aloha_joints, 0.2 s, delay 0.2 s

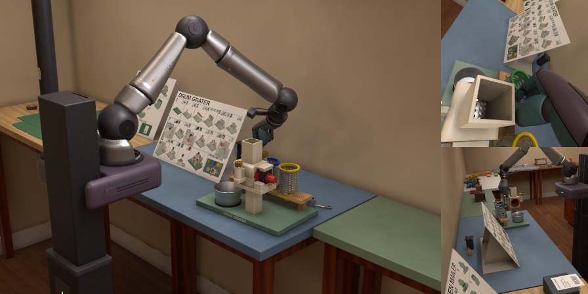R joints 7 48 -29 85 61 76 -130, 541 -111 1089, -2 1 -100, 32 95 0, 0, tips 27 53 115, 17 50 122, 6 45 63, -10 43 56, -22 42 51. Torso joints 852. Base. Camera -870 -1382 1759, 66 68 -32, 72 -69 0
[0.118, 0.837, -0.513, 1.487, 1.059, 1.322, -2.271, 0.00, 0.027, 0.053, 0.115, 0.017, 0.050, 0.122, 0.006, 0.045, 0.063, -0.010, 0.043, 0.056, -0.022, 0.042, 0.051, 0.852, 0.000, 0.000, 0.000]

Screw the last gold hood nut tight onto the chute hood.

[0.122, 0.840, -0.515, 1.479, 1.059, 1.321, -2.270, 0.00, 0.018, 0.035, 0.120, 0.014, 0.058, 0.127, 0.006, 0.047, 0.059, -0.011, 0.045, 0.052, -0.022, 0.043, 0.049, 0.852, 0.000, 0.000, 0.000]
